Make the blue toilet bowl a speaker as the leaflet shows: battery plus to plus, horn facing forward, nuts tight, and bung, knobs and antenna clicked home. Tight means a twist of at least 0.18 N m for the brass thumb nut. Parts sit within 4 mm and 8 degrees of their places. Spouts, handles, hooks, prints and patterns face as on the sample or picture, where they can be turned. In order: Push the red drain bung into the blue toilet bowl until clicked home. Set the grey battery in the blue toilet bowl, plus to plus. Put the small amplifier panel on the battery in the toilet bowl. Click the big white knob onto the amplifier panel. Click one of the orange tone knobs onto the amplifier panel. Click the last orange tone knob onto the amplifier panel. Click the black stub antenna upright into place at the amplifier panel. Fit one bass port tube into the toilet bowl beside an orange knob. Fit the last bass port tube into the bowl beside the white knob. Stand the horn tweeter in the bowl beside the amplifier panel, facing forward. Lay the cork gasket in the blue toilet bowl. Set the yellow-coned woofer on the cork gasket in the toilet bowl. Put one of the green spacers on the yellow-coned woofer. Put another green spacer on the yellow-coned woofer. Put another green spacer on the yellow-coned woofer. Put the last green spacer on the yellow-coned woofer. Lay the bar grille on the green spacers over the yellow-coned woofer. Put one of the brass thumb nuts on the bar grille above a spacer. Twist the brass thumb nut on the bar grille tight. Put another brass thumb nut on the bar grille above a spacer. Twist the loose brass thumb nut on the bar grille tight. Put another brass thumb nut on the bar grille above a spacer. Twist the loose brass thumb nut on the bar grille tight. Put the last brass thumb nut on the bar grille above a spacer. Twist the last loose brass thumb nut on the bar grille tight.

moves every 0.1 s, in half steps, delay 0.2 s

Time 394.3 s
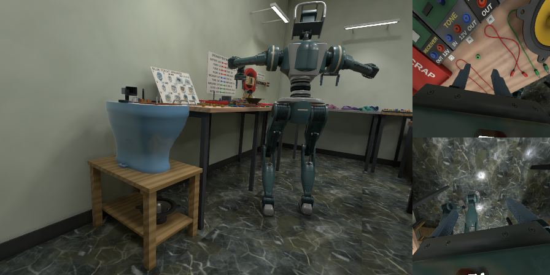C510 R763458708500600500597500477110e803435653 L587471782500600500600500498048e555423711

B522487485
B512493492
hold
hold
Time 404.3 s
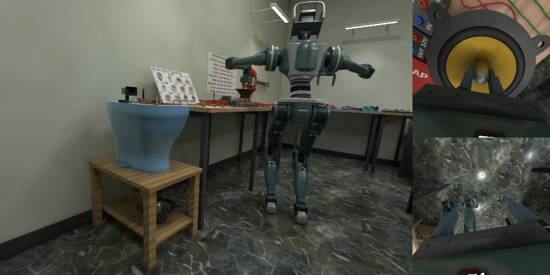C510 R738459704501600500600499491110e787435655 L575477742500600500598500482030e533426680

B451526545
B458522538
B467518530
B478512520
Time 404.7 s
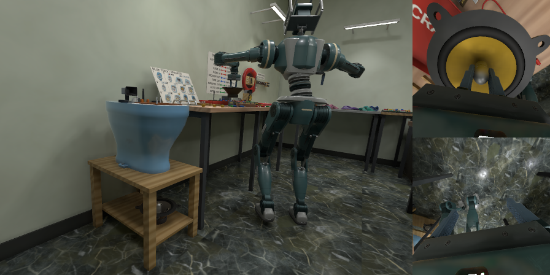C510 R716458694501600500600499504110e768435652 L549477712500600500600500494030e514426642

B490506510
B497503504
B497506505
B491511511
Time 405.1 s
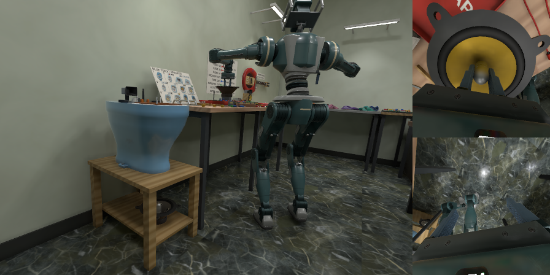C510 R707458689501600500600499509110e763435650 L539477698500600500600500500030e509426630

B485517518
B481523523
B478527527
B475530531
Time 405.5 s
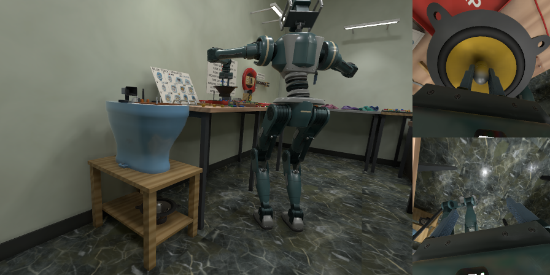C510 R698458687501600500599499513110e754435650 L531477690500600500600500503030e502426618

B472532534
B470535536
B470536537
B470535537
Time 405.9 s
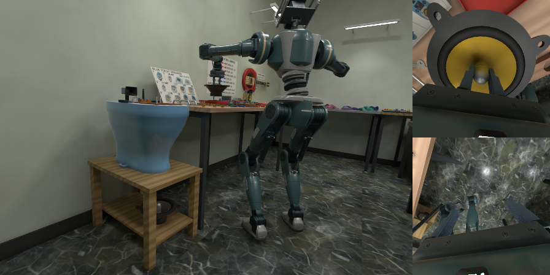C510 R677458680501600500598499522110e736435648 L510477667500600500599500513030e488426591

B471534536
B472533534
B474531532
B477527528
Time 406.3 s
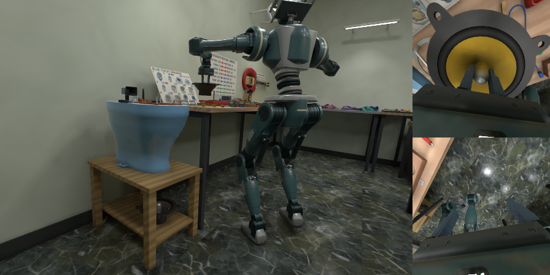C510 R651458668501600500594499534110e716435644 L487477634500600500597500525030e475426560

B480523524
B484519520
B489514515
B494508509
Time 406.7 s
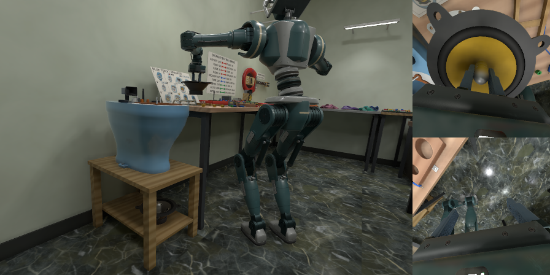C510 R638458659501600500591499540110e702435640 L476477614500600500595500532030e469426538

B497503503
hold
hold
hold
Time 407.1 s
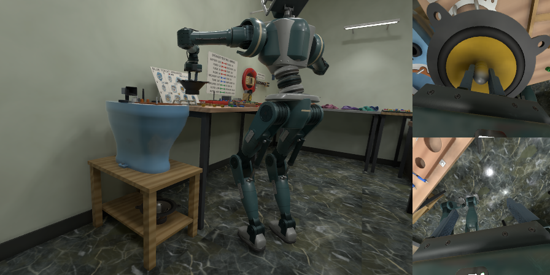C510 R633458656501600500591499542110e700435639 L473477608500600500594500534030e468426533

hold
hold
L502484496
L497480488500498500500
L488474473500494500500
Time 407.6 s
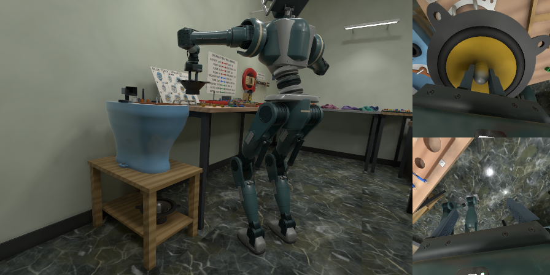C510 R634458656501600500591499542110e700435639 L473477608500600500594500534030e468426533

L473474448500488500500
L463480425500484500500
L456486409500482502500
L454486405500480502500
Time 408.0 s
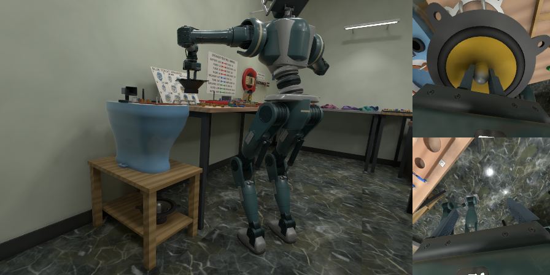C510 R634458656501600500591499542110e700435639 L469475600501600501592499539030e469424523

L454484405500478500500
L454484407500480500500
L452486405498480500500
L454488405498480500500
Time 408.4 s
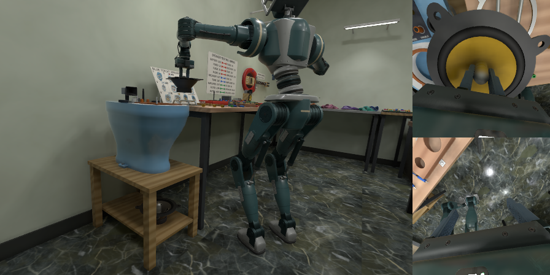C510 R634458656501600500591499542110e700435639 L458475580500600501585499553030e474420504

L454488405498478502500
L454488407500478502500e536488442
L452488407500478500500
L454492407500478500500
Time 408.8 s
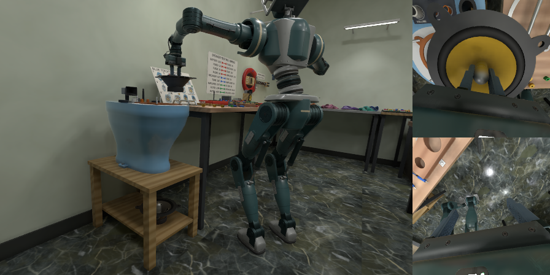C510 R634458656501600500591499542110e700435639 L448476559500600500576500565030e481416490

L456498409498478502500
L461504417498480502500
L472514440500484500500
L484522465500490500500
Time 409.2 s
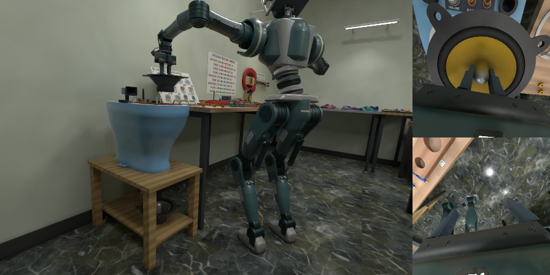C510 R634458656501600500591499542110e700435639 L437478539500600500564500577030e487414483

L497524488
L502522498
L504520502
L502520502
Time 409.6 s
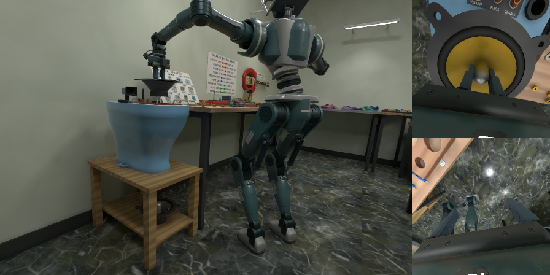C510 R633458656501600500591499542110e700435639 L434485532500600500559500581030e487414483

L504522500
L504522500
L504520500
L502520502
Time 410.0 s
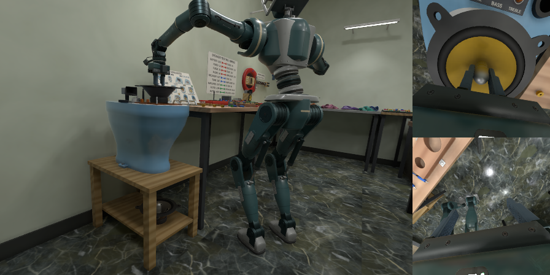C510 R633458656501600500591499542110e700435639 L434494533500600500559500581030e486414484

L502518500e494512506
L502514500
L502502500
hold
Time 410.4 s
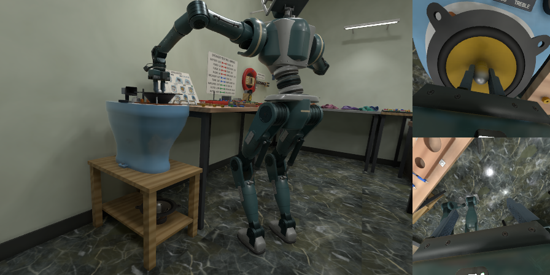C510 R633458656501600500591499542110e700435639 L434501533500600500559500581030e484416486

hold
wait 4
L502484502
hold
L502484502
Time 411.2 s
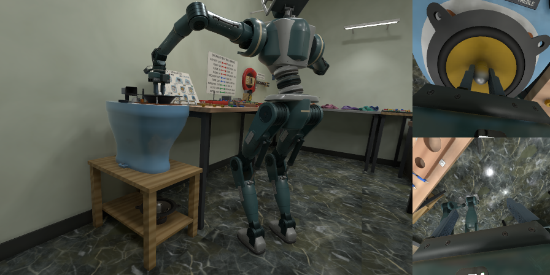C510 R633458656501600500591499542110e700435639 L434502533500600500559500581030e484416486

L502484502
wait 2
L500496500500498500500
L498506500
L498516500
L502520500
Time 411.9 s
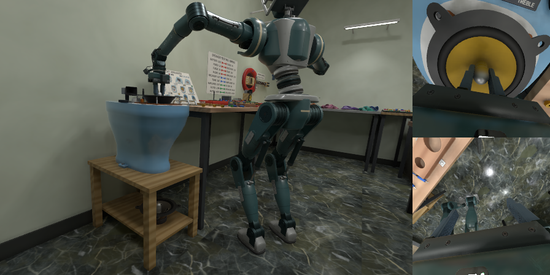C510 R634458656501600500591499542110e700435639 L434504533500600500559500581030e483416488

L502514500
L502508500500500502500
L502504500
L502502498
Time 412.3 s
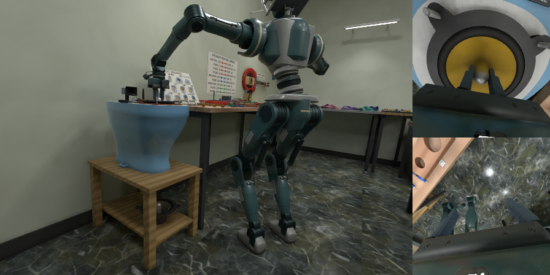C510 R634458656501600500591499542110e700435639 L433511533499600501559500581030e481417490

L502496500
hold
hold
L502504500500500500512
L502500500
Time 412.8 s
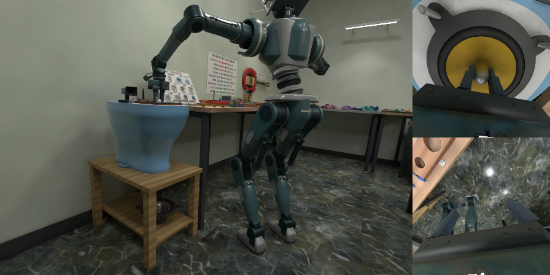C510 R634458656501600500591499542110e700435639 L433512533499600501558500581030e481417490

hold
hold
hold
hold
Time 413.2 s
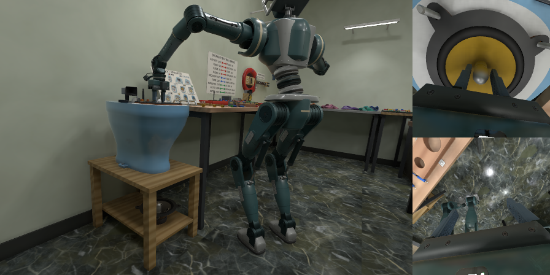C510 R634458656501600500591499542110e700435639 L434512533499600501558500581042e481417490

hold
L500498500
L500496500
L500482500
L500462500
L504436502
L509416509500500500495
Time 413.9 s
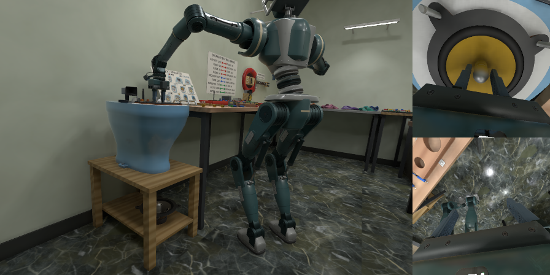C510 R634458656501600500591499542110e700435639 L434509533499600501559500581042e482417489

L528414524
L548424539
L565444554e509498491
L574462561e500506500
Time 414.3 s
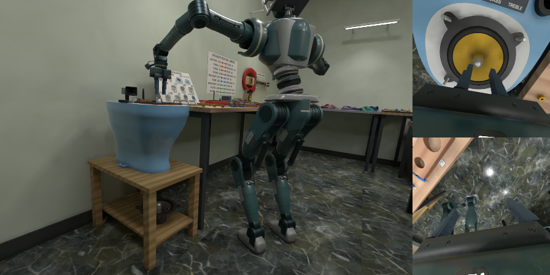C510 R634458656501600500591499542110e700435639 L438492537499600501559500581037e487414484

L580480565e493506508
L582490567e487506515
L584496568
L584498568500500498500
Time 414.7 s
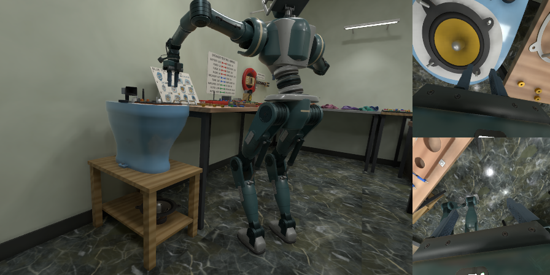C510 R634458656501600500591499542110e700435639 L454485550499600500558500581037e486415484

L584500568
L582500567
L582500569
L584500568
